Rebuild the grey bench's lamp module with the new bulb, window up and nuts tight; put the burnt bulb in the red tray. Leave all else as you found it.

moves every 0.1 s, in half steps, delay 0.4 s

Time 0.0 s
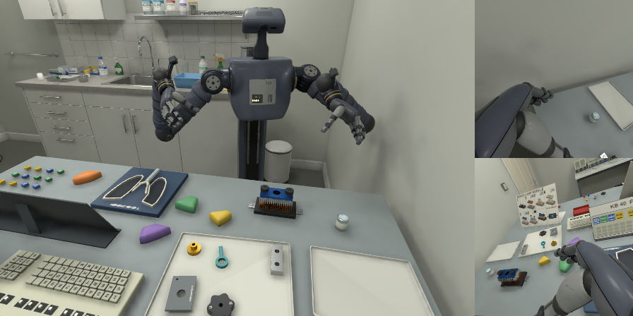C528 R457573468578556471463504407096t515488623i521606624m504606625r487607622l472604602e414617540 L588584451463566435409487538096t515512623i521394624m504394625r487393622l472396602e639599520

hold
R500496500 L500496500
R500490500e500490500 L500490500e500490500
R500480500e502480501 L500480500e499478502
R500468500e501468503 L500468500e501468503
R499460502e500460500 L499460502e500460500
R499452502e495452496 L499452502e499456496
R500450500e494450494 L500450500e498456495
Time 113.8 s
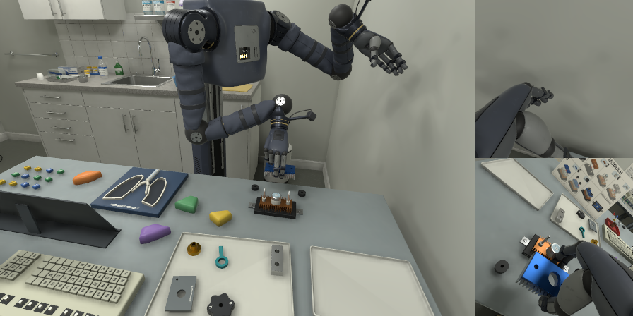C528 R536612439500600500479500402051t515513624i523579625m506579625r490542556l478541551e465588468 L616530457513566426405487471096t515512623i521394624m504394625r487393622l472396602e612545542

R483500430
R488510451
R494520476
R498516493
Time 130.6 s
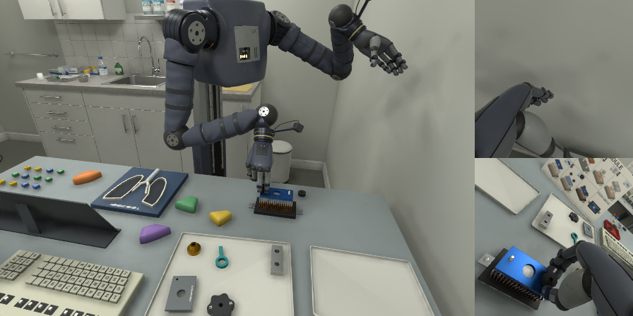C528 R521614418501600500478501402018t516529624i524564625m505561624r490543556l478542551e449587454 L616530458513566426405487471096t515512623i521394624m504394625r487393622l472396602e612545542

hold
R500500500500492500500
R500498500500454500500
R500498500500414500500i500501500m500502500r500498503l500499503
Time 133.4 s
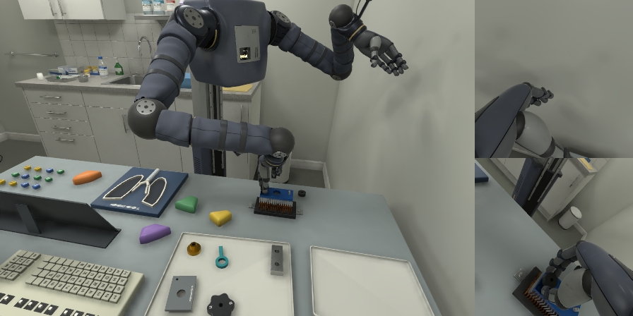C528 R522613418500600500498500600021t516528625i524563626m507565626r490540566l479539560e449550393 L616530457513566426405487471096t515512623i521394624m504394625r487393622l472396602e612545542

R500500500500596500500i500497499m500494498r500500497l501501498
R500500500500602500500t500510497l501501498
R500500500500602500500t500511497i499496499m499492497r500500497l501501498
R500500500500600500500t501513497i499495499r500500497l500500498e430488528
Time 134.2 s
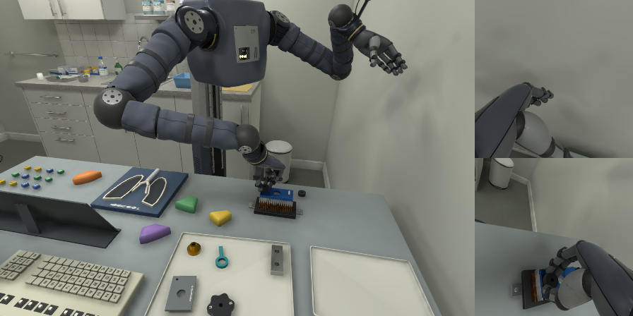C528 R521613418499600500578500562018t516530624i524563625m506564625r490540560l479541555e430545396 L616530458513566426405487471096t515512623i521394624m504394625r487393622l472396602e612545542

R501500498499602502500
R499500497499606502500r499501499
R499500497497606501500
R499500497497604501500
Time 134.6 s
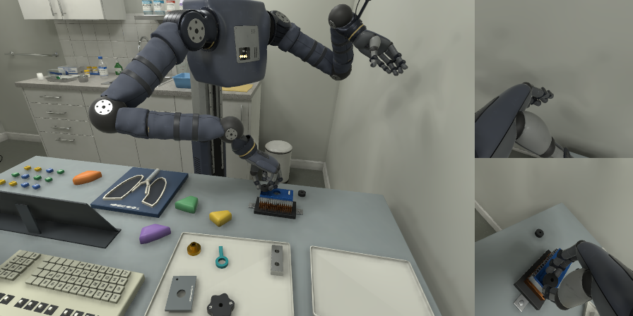C528 R522613418500600501600500507018t516530624i524562625m507564626r490541558l479541553e419553409 L616530458513566426405487471096t515512623i521394624m504394625r487393622l472396602e612545542

R499500497499604502500t500513496i499495498r500502499
R497500497499604504500
R497500497499602504500e607540581
R497500497499602502500
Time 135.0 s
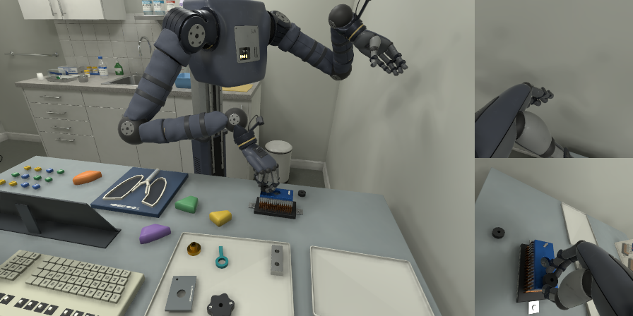C528 R522613418501600501570500428018t516530624i524563625m506564625r490542556l478541551e422573435 L616530458513566426405487471096t515512623i521394624m504394625r487393622l472396602e612545542

R496500499499594502500t499508498i499497499m500495498e606516555
R496500501499576502500t500502500i500500501m500499500
R496500501499554502500t500499500i500502500m500502500e556502509
R496500501499526502500t500498500i500503500m500503500
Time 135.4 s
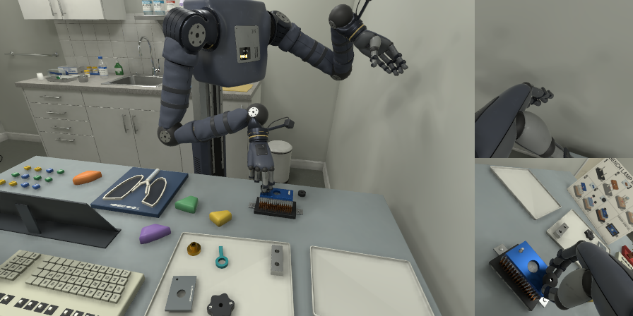C528 R522613418501600501509501400018t517530624i524563625m506564625r490543556l478542551e442586460 L616530458513566426405487471096t515512623i521394624m504394625r487393622l472396602e612545542

R498500499t500497500i500504500m500504500
Rt500497500m500504500
Ri500502500
hold
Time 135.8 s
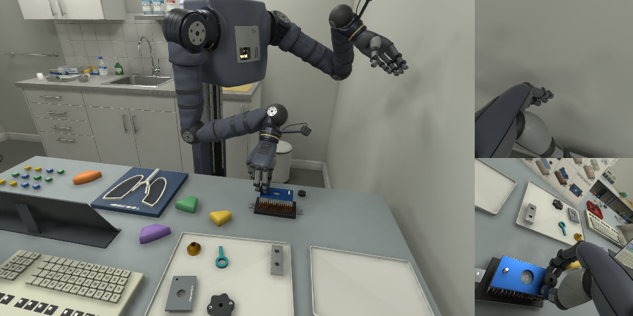C528 R522613418500600500451500413021t518528625i524564625m506565625r490543556l478542551e461588468 L616530458513566426405487471096t515512623i521394624m504394625r487393622l472396602e612545542

Rt499499500i500501500r500498504l500500503
R501500498t498499500r500499503l500499503
R501500498i500501500r500498507l501497504
Rr500499504l501498505
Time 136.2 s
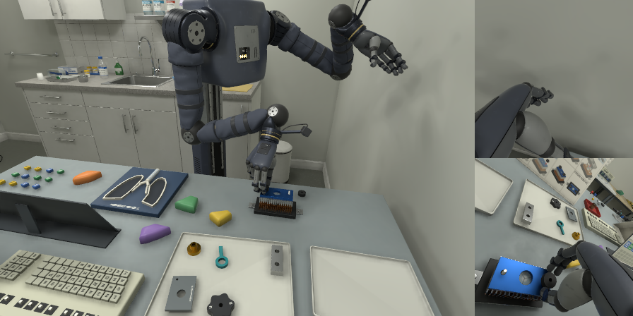C528 R521613418500600500450500413028t517525625i524568625m506569625r490543556l478542551e461588468 L616530457513566426405487471096t515512623i521394624m504394625r487393622l472396602e612545542

Rr500500504l500500503
Rr500500502l500500503
R500500500500498500500r500500502
R500498500500464500500t499500500r500500502
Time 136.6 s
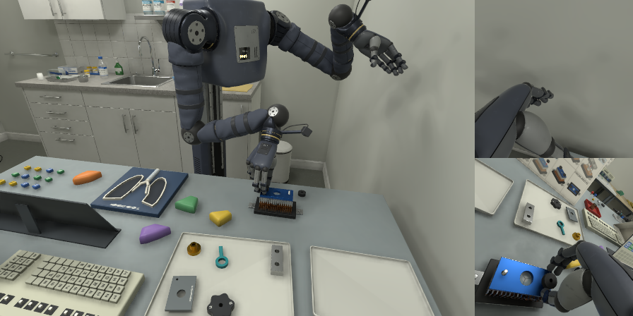C528 R522613418500600500451500413029t516524625i524568625m506569625r490542560l478540554e462588467 L616530457513566426405487471096t515512623i521394624m504394625r487393622l472396602e612545542

R500498500500420500500r500500502l501500501e410496455
R498498499500396500500r500499501
R498500499501390498500r500499501l500500501e378470414
R499500502503390499500
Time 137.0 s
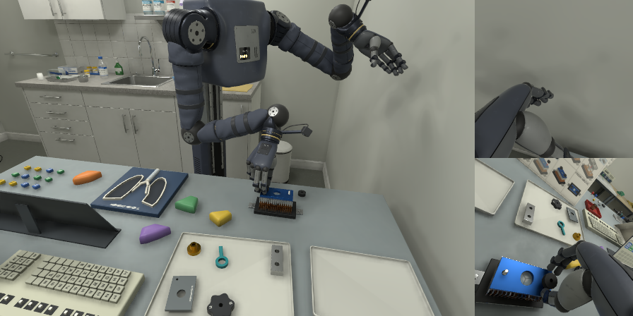C528 R522613418500600500454500411030t516524625i524569625m506569625r490541564l478539559e461588467 L616530458513566426405487471096t515512623i521394624m504394625r487393622l472396602e612545542

R499500502502390501500
R502498501501390498500e407416369
R499498502501390498500
R499500502503390499500
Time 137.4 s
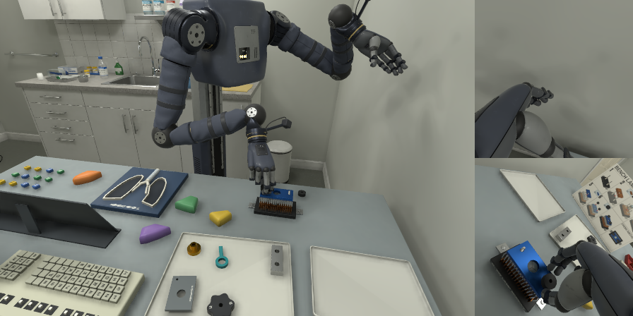C528 R522613417500600500527500404030t515524625i524569625m506569625r490540566l479539560e440585454 L616530458513566426405487472096t515512623i521394624m504394625r487393622l472396602e612545542

R500500500503390499500
R499498497503400499500
R499498497503410499500
R501498498503414499500
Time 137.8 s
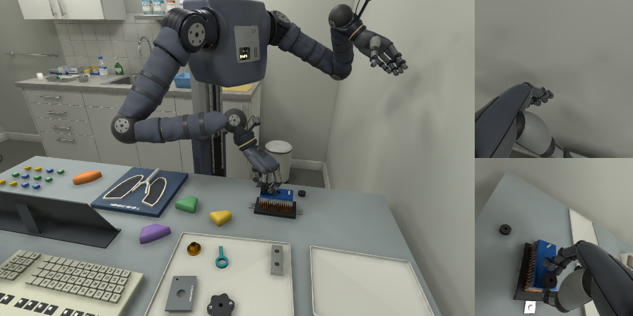C528 R522613418499600499589501455030t515524625i524569625m506569625r490540566l478539560e421569428 L616530457513566426405487471096t515512623i521394624m504394625r487393622l472396602e612545542

R501498496503416499500
R501498498503414499500
R500498500503406499500
R502498501503396499500t500503500i500499500m500498500
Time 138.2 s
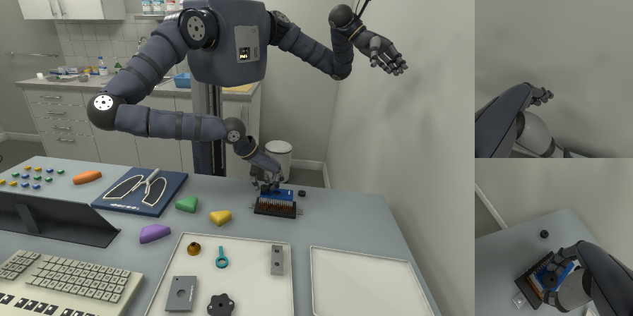C528 R522613418499600499597501525030t515524625i524569625m506569625r490540566l478539560e421549404 L616530457513566426405487471096t515512623i521394624m504394625r487393622l472396602e612545542

R502500501502390501500t500506500i500496500m500495500
R502500501502390501500t500506500m500495500
R502500501500422500500t500506500i500496500m500495500
R502498501499466502500t500500499i500495500m500500499
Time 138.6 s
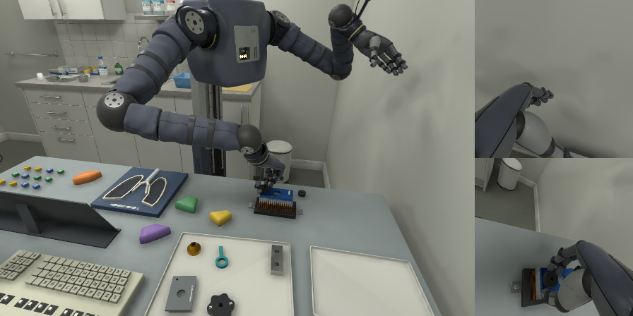C528 R521613417500600499560501580030t515524625i524569625m506569625r490540566l478539560e431547397 L616530457513566426405487471096t515512623i521394624m504394625r487393622l472396602e612545542

Rt500504498i500498499m500499499
Rt500510497i499496498m500496498r500500498l501501498
R498500499t501513497i499496499m500495499r500500497
Rt501510498i499496499l501500497
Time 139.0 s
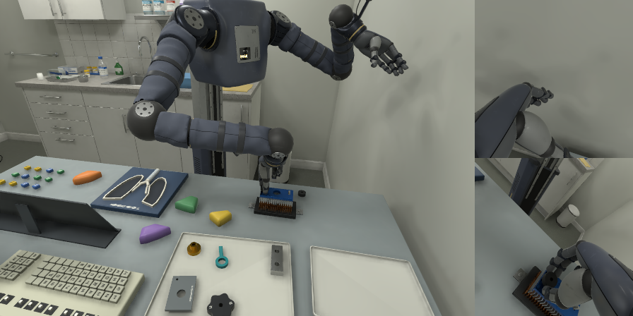C528 R522613418501600500499500600021t515529625i524566625m506564626r490540566l478539560e448552394 L616530457513567426405487471096t515512623i521394624m504394625r487393622l472396602e612545542

R499500502500512500500r500500497l501500497
R499500502500552500500r500500497
R497500501500586500500r500500497l500500498
R497500501501600498500t502511497i499495499r500500497l500500498
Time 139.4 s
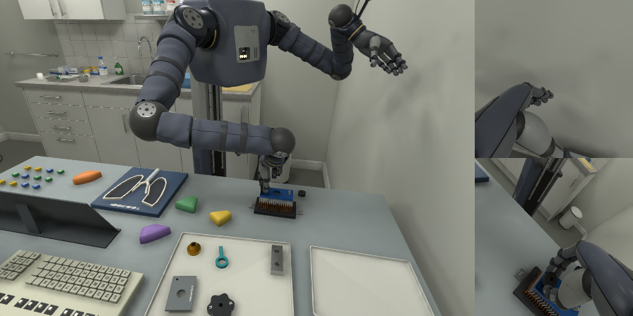C528 R522613417500600500498500600019t515531624i524565625m506564625r490540564l479540558e450552394 L616530457513566426405487471096t515512623i521394624m504394625r487393622l472396602e612545542

R500500500501602498500t503512497m500495498l500500498
R500500500500602500500t503513496i499494498m500494497r500501497l500501498
R501500503500598500500t503513496l500501498e435496532
R501500503499596497500i499493498l500501498e442534562
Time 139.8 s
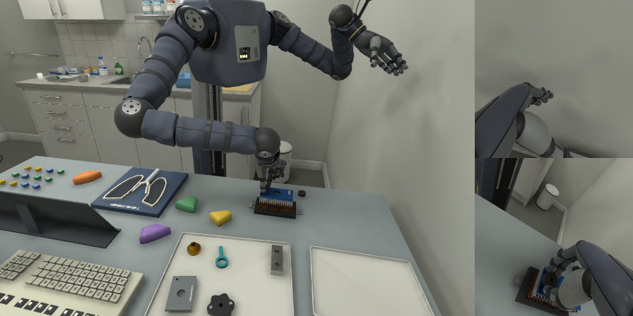C528 R522613418499600500532500595019t514530624i524565625m506564625r490540561l479540555e441551395 L616530457513566426405487471096t515512623i521394624m504394625r487393622l472396602e612545542

R499500502498596499500r499501499e451556578
R501500503498598499500t503514496l500501499
R502500501498602499500e487590612
R503500499498604499500r500501499
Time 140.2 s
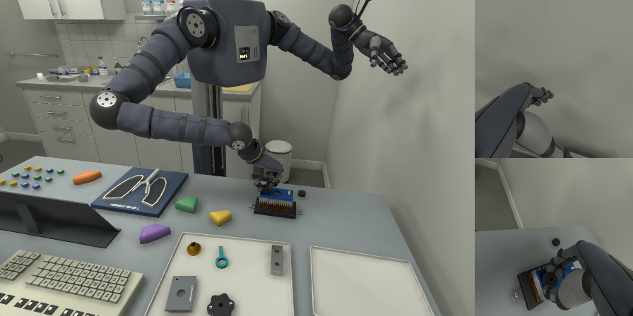C528 R522613418499600500592501540019t514530624i524564625m506563625r490541558l479541552e425547400 L616530457513566426405487471096t515512623i521394624m504394625r487393622l472396602e612545542

R503500499498606499500
R501500498497606501500
R501500498499604502500
R501500498499604502500
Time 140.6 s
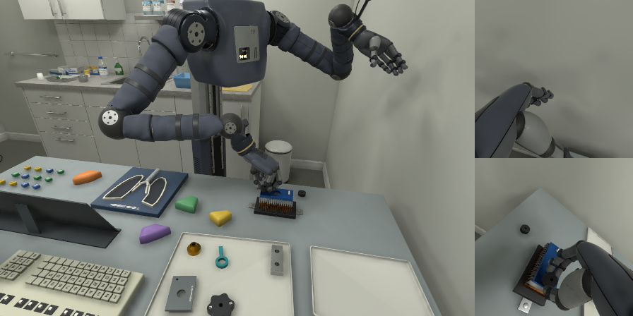C528 R521614418500600501595500468019t514530624i524564625m506564624r490541557l478542551e418562419 L616530457513567426405487471096t515512623i521394624m504394625r487393622l472396602e612545542

R501500498499604502500e607542581
R501500498499604504500e611528552
R501500496499602504500t502511497i499495499m500496499r500501499
R501498498499588502500t501505499i500498500m500499500r500501500e604512548
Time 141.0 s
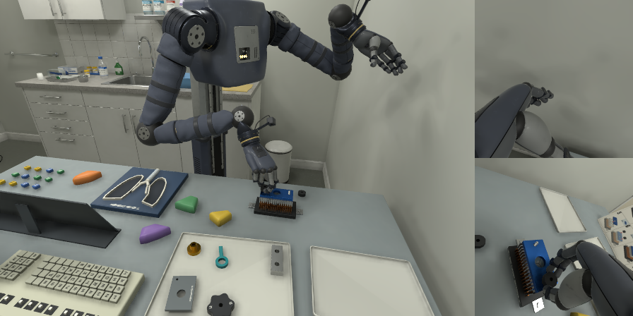C528 R521614418501600501545501411019t515530624i524564625m506563624r490542556l478542551e429581449 L616530458513566426405487471096t515512623i521394624m504394625r487393622l472396602e612545542

R500498500499566502500t500501500i500501500m500501500r500499500e574506518
R501500498499538502500t500499500i500503500m500502500r500499500
R501500498t501497500i500504500m500503500
Rm500503500
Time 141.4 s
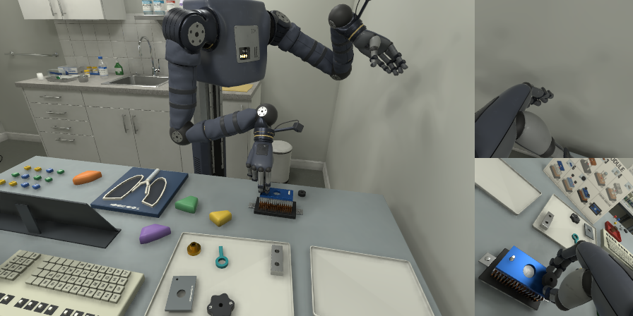C528 R522614418501600501472501404019t515529624i524564625m507563624r490542556l478542551e452588465 L616530458513566426405487471096t515512623i521394624m504394625r487393622l472396602e612545542

hold
R502500501500496500500
R500498500500460500500e454498475
R498498499500416500500t500499500m500501500r500500502l500499501
